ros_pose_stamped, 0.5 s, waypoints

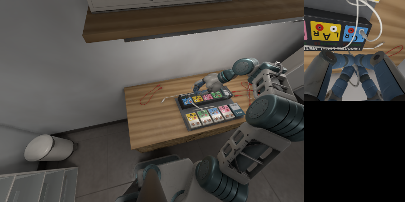R 319 544 163, -36 24 -90, -77 47 43, 5, tips 0 -12 156, 11 0 158, 0 12 157, -11 0 158. Base. Head 78 60. Camera -46 228 698, 10 49 -87, 98 -21 0
pose: {position: {x: 0.3190, y: 0.5438, z: 0.1632}, orientation: {x: 0.478, y: -0.850, z: -0.197, w: 0.099}}
gripper: {position: 0.0052}
thumb: {thumb_x: 0.0000, thumb_y: -0.0123, thumb_z: 0.1558}
index: {index_x: 0.0115, index_y: 0.0000, index_z: 0.1578}
middle: {middle_x: 0.0000, middle_y: 0.0118, middle_z: 0.1569}
ring: {ring_x: -0.0112, ring_y: 0.0000, ring_z: 0.1577}
base: {forward: 0.0000, left: 0.0000, turn_left: 0.000}
head: {pan: 1.363, tilt: 1.048}

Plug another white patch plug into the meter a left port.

pose: {position: {x: 0.3505, y: 0.5234, z: 0.1158}, orientation: {x: 0.424, y: -0.873, z: -0.205, w: 0.124}}
gripper: {position: 0.0000}
thumb: {thumb_x: 0.0000, thumb_y: 0.0166, thumb_z: 0.1350}
index: {index_x: -0.0328, index_y: 0.0000, index_z: 0.1191}
middle: {middle_x: 0.0000, middle_y: -0.0299, middle_z: 0.1207}
ring: {ring_x: 0.0330, ring_y: 0.0000, ring_z: 0.1191}
base: {forward: -0.0001, left: 0.0000, turn_left: 0.000}
